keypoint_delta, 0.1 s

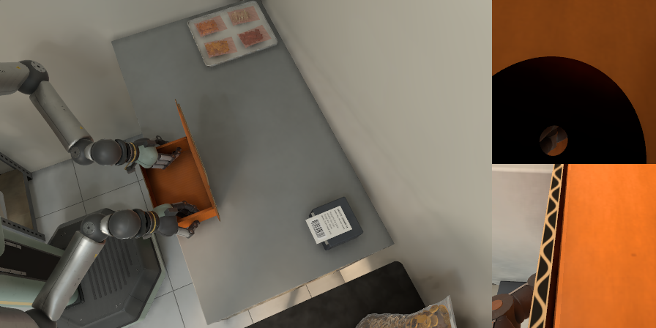R -160 1122 275, 64 73 24, -44 9 89, 4, tips 0 -15 143, 23 10 146, 0 7 146, -23 4 145. L -238 1126 495, 64 71 31, -44 1 90, 4, tips 0 20 144, 23 -2 144, 0 -2 146, -23 -4 145. Base. Camera 1929, 0 93 37, 100 0 0

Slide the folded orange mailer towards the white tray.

R500501501499500503503499495t500515493i500489495m500490496r500492497 L499501501503500496499499504t500481492i500505497m500510495r500509496 B509530478
